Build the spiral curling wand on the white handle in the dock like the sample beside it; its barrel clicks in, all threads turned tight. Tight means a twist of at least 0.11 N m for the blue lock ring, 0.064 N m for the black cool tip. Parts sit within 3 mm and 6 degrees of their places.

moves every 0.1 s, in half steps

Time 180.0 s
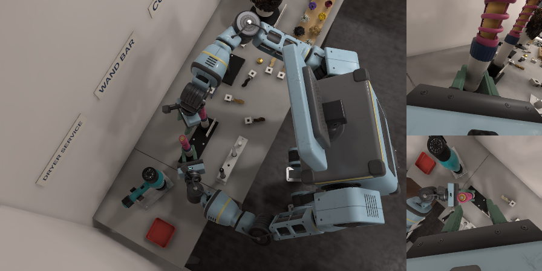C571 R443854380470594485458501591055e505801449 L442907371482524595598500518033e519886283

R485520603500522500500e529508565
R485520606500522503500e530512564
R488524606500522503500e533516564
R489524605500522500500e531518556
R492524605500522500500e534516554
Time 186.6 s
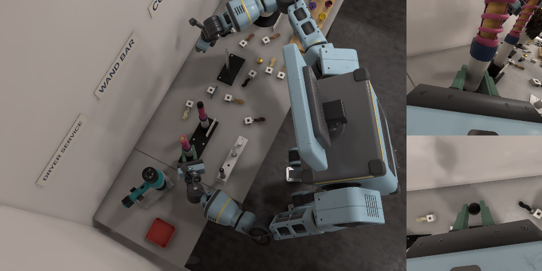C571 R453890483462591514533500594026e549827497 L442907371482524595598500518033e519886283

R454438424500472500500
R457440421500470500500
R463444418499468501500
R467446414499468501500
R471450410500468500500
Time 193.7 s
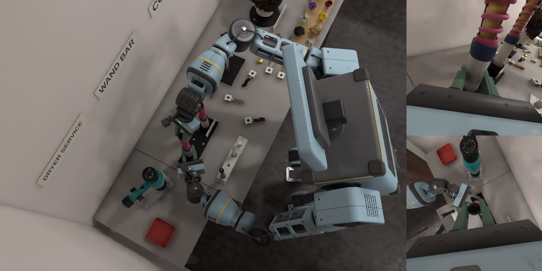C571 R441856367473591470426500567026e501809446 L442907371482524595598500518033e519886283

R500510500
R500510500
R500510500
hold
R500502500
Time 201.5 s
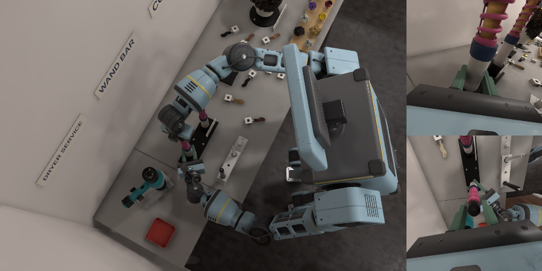C571 R441860368500600500593500464036e499800419 L442907371482524595598500518033e519886283

R503498500500436500500
R500496500499402501500
R499496501499390501500
R500498500497388500500
R500498500497388500500
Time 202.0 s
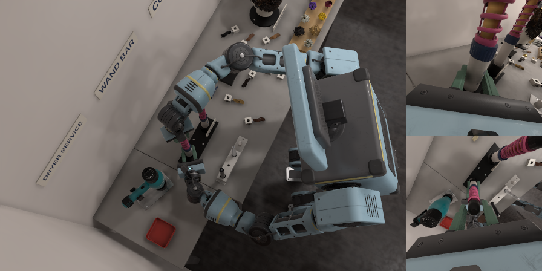C571 R441860367501600500585500553036e498803420 L442907371482524595598500518033e519886283

R499498501499388501500e499506501
R501500501499388501500
R500500500499388501500
R500500500497388500500
R500500500496388501500
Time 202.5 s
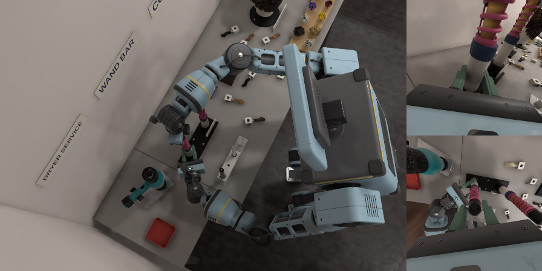C571 R441860367501600500497500600036e497806421 L442907371482524595598500518033e519886283

R500502500497388503500
R500500500499388501500
R500500500499388501500e500502500
R500500500497388500500
R501500501499388501500
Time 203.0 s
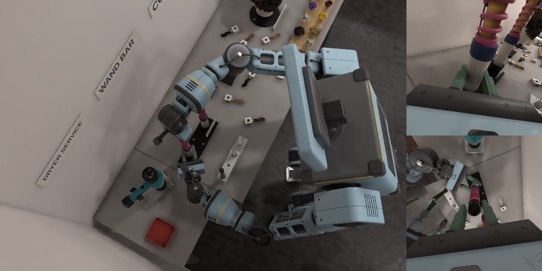C571 R441860368500600500412500548036e496808422 L442907371482524595598500518033e519886283

R500500500499388501500
R500500500499388501500
R500500500497388500500
R500500500497388500500
R500500500499388501500
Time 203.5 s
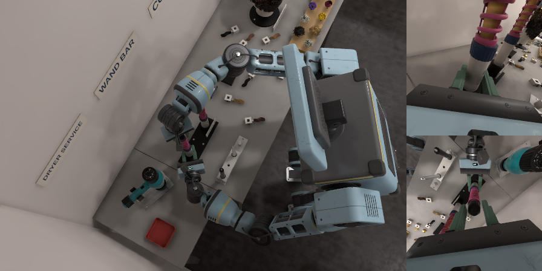C571 R441860368500600500415500448036e496811422 L442907371482524595598500518033e519886283

R500500500499388501500
R500500500499410501500
R500500500500454500500e501496499
R501500501500486500500
hold
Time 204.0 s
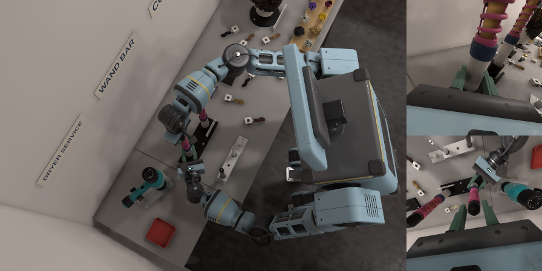C571 R441860368500600500452500412036e496812423 L442907371482524595598500518033e519886283

R500500500
R501500499500500500480
hold
R500500500
hold
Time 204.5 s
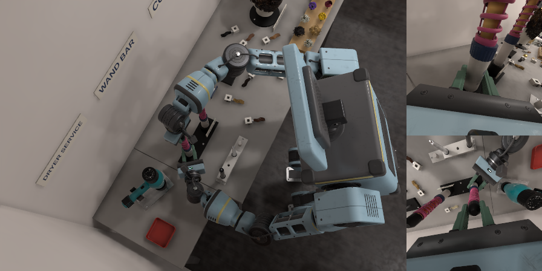C571 R441860368500600500452500412025e496812423 L442907371482524595598500518033e519886283

R500500500500522500500
R500502500501566499500
R500504500501598499500
R500504500501610499500
R500506500501612499500
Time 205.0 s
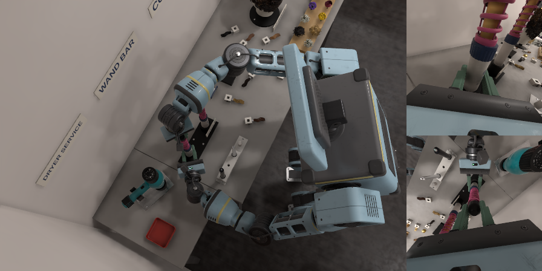C571 R441860368500600500406499467025e496811423 L442907371482524595598500518033e519886283

R500506500501612499500
R501506499503612497500
R503506500503612497500
R503506500501612499500e500488497
R501506501500612497500
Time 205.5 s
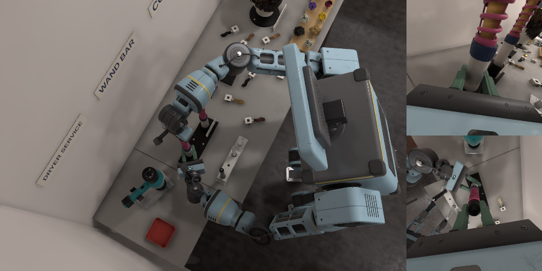C571 R441860368499600500424499565025e496809422 L442907371482524595598500518033e519886283

R503506500501612496500
R501506499501612496500
R501506499503612497500
R501506499501612499500
R501506499501612499500
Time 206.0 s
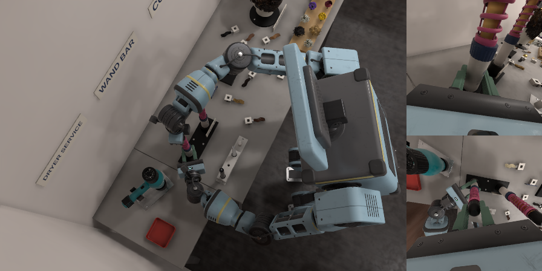C571 R441860368499600500518500598025e497807422 L442907371482524595598500518033e519885283

R501506499500612497500e506486497
R501506499500612497500
R501506499501612499500
R501506499501612499500
R501506499501612496500
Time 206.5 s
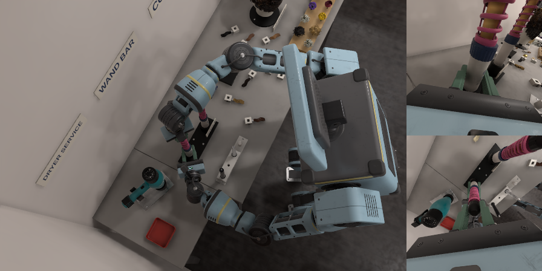C571 R441860368499600500594501534025e498803421 L442907371482524595598500518033e519886283

R501506499501612496500
R501506499503612497500
R503506500501590499500
R503506500501548499500
hold
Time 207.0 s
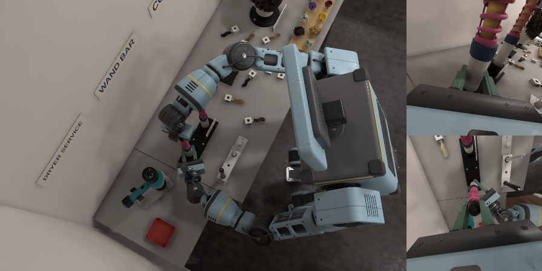C571 R441860368499600500592501462025e499800420 L442907371482524595598500518033e519886283

hold
R501506499500498497510
hold
hold
hold
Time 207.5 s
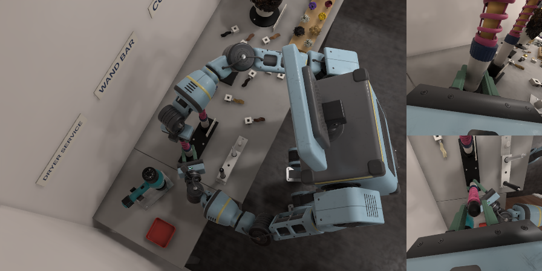C571 R441861368500600500593500462035e499801419 L442907371482524595598500518033e519886282

R501500501500494500500
R500498500500458500500
R500498500499416501500
R500498500497394500500
R501496501497388500500
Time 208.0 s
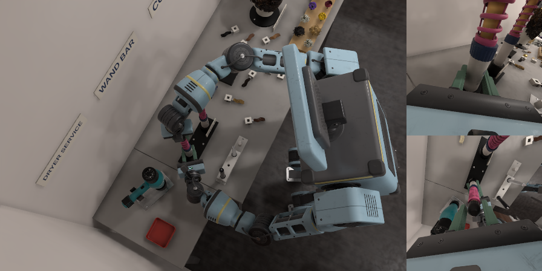C571 R441860367501600500597500524035e498803420 L442907371482524595598500518033e519886282

R501498501499388501500e497506503
R500498500497388503500
R500500500499388501500
R500502500499388501500
R500500500499388501500
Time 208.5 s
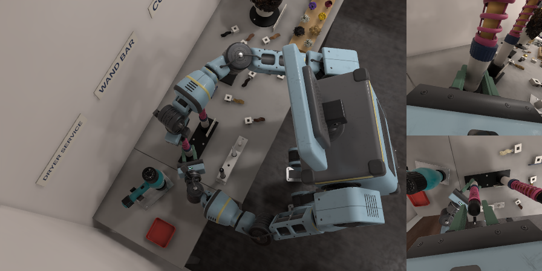C571 R441860368500600500528500596035e497806421 L442907371482524595598500518033e519886283

R500498500497388500500
R500500500497388500500
R500500500497388503500
R500500500497388503500e500500503
R500500500499390501500
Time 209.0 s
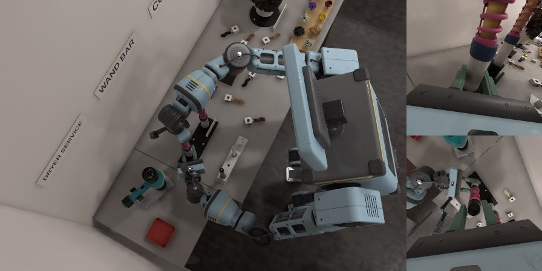C571 R441860368500600500431500573035e496808422 L442907371482524595598500518033e519886283

R500500500499388501500
R500500500497388500500
R501500501499388501500
R500500500499388501500
R500500500499388501500
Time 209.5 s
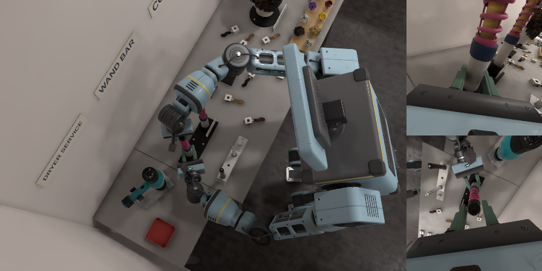C571 R441860367500600500403500477035e496811423 L442907371482524595598500518033e519886283

R500500500499388501500
R500500500497388500500
R500500500497394500500
R500500500499430501500
R501500501500472500500
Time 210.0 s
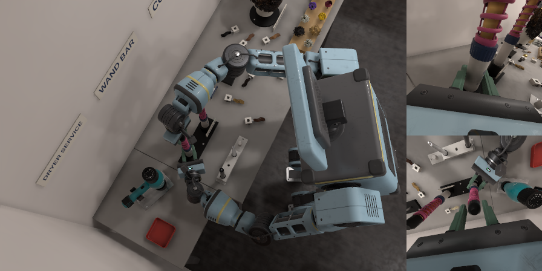C571 R441860368500600500452499413035e495813423 L442907371482524595598500518033e519886283

hold
hold
R500500500501500501480
hold
hold
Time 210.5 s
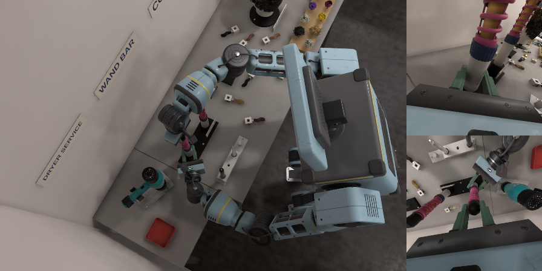C571 R441860368500600500453500412025e495813423 L442907371482524595598500518033e519886283

hold
R501500499500506500500
R501502499500542500500e500490497
R500502500501586499500
R500504500501608499500
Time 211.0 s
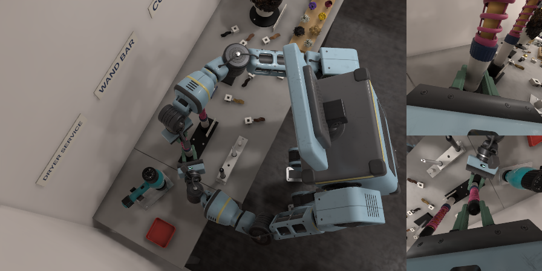C571 R441860368500600500420500440025e496811423 L442907371482524595598500518033e519885283

R500506500501610499500
R500506500501610499500
R500506500501612499500
R500506500501614499500
R501506499501612499500
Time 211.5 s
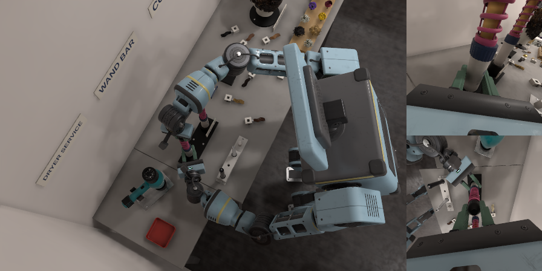C571 R441860368499600500408499539025e496810422 L442907371482524595598500518033e519885283

R501506499500610497500e500490497
R501506499500612497500
R500506500501612496500
R500506500501612496500
R501506499501612499500
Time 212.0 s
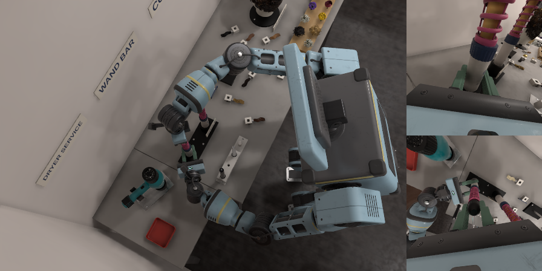C571 R441860368500600500487500599025e497807422 L442907371482524595598500518033e519885283

R501506499501612499500
R500506500501612499500
R500506500500612497500
R501506499500612497500e504486496
R501506499503612497500
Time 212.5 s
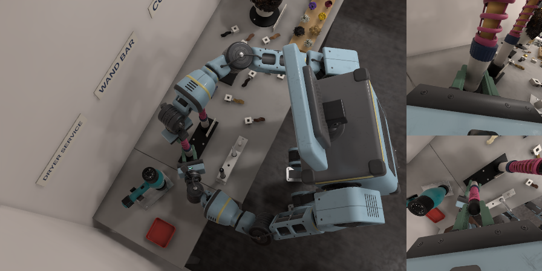C571 R441860368500600500579501561025e497804421 L442907371482524595598500519033e519886283

R501506499503612497500
R503506500501612499500
R501506501500612497500
R501506501501606496500
R503506500501570496500
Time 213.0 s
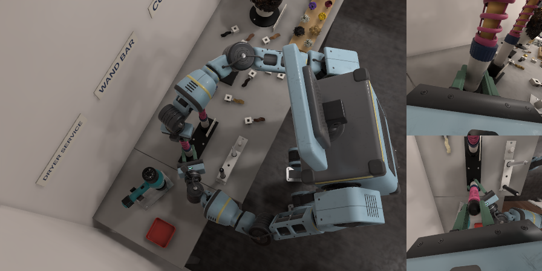C571 R441860368499600500595501468025e499801420 L442907371482524595598500518033e519886283

R503506500500528497500
R503506500
hold
R501506499500498497511
hold
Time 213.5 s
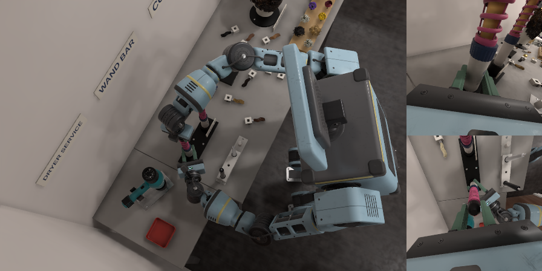C571 R441861367500600500593500462035e499801420 L442907371482524595598500518033e519886283

hold
hold
R501500501500496500500
R501498501500458500500
R500496500499414501500
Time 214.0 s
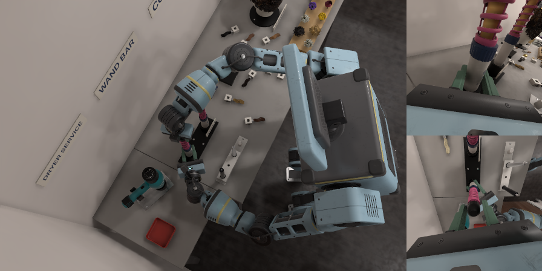C571 R441861368500600500599500483036e498802420 L442907371482524595598500518033e519886283

R500496500499394501500
R500498500499390501500
R500498500497388500500
R500498500497388500500e499506501
R500500500499388501500
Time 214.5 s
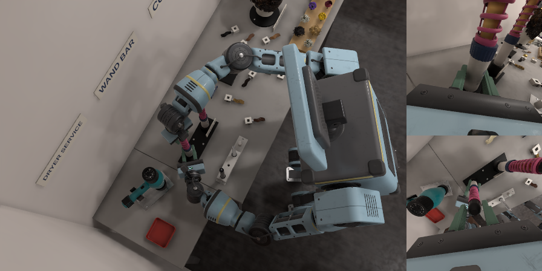C571 R441860368500600500565500576036e497805421 L442907371482524595598500518033e519886283

R500500500499388501500
R501502501497388500500
R500500500496388501500
R500500500497386503500
R500500500499388501500
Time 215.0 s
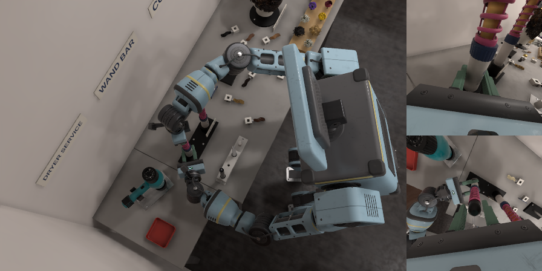C571 R441860368500600500476500597036e496808422 L442907371482524595598500518033e519886283

R500500500499388501500
R500500500499388501500e499504501
R501500501499388501500
R500498500497388500500
R500502500497388500500
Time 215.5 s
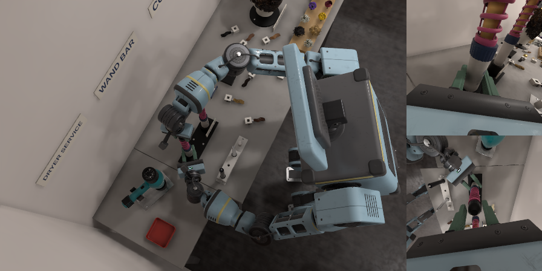C571 R441860368500600500402500518036e496810422 L442907371482524595598500518033e519886283

R500500500499388501500
R500500500499388501500
R500500500499388501500
R500500500497388500500
R500500500497394500500e499500499
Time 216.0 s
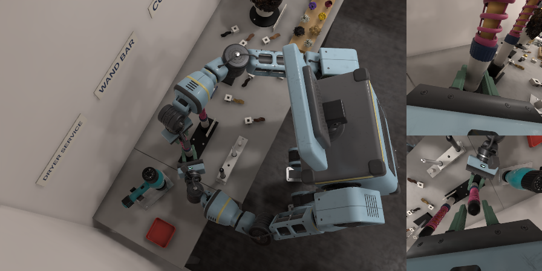C571 R441860368500600500435500424036e495813423 L442907371482524595598500518033e519886283

R500500500499430501500
hold
R500498500500496500500
hold
hold
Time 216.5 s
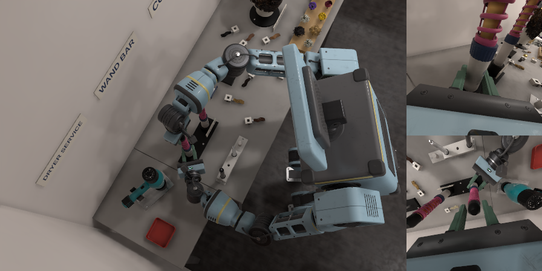C571 R441860368500600500452500412036e495812423 L442907371482524595598500518033e519886283

R500500500500500500480
hold
hold
hold
R501500499500506500500
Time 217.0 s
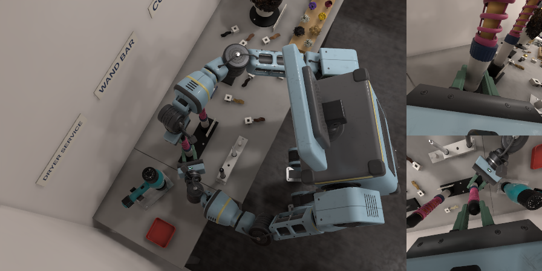C571 R441860368500600500452500412025e495812423 L442907371482524595598500518033e519886283

R501502499500542500500
R500504500501584499500
R500506500501606499500
R500506500501612499500
R501506501501612499500
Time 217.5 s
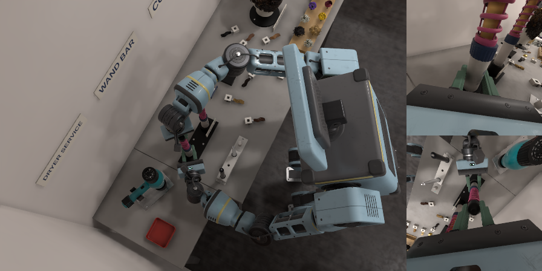C571 R441860368499600500403499476025e496811423 L442907371482524595598500518033e519886283

R501506501503612497500
R501508499503612497500
R501508499503612497500
R501510501501612496500e501492499
R501512501500612497500
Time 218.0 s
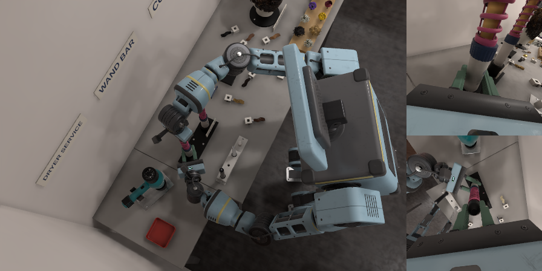C571 R441860368499600500430500572025e496809422 L442907371482524595598500518033e519886283

R500514500501614499500
R501516499503614497500
R501518499501612496500
R500520500501612496500
R500522500503612497500
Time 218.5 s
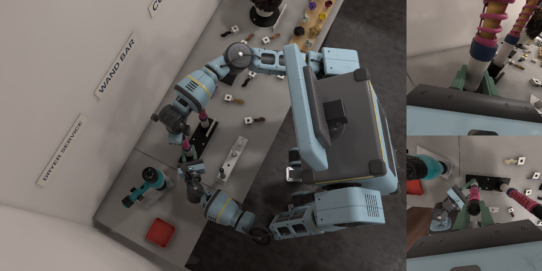C571 R441860368500600500527500596025e497807422 L442907371482524595598500519033e519886283

R500524500503612497500
R500524500503612497500e504494499
R500524500503612497500
R500524500503612497500
R500524500501612496500
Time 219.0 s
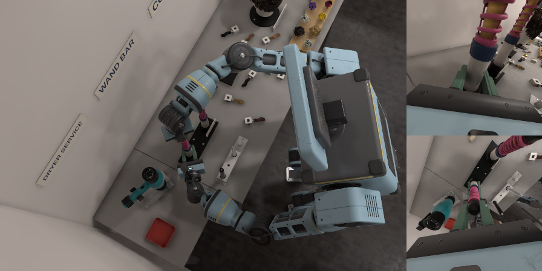C571 R441860367499600500597501526025e498804421 L442907371482524595598500519033e519886283

R501524501501614496500
R501524501503608497500
R500524500503570497500
R500524500503528497500
hold
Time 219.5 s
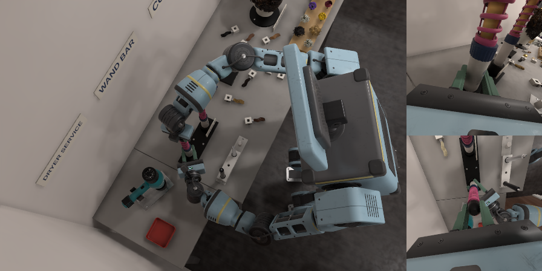C571 R441860367499600500593501464025e498801420 L442907371482524595598500518033e519886283

R501524501
R501522501500500497535 L500500500500500500527
R501514501
R499494501
R500480500
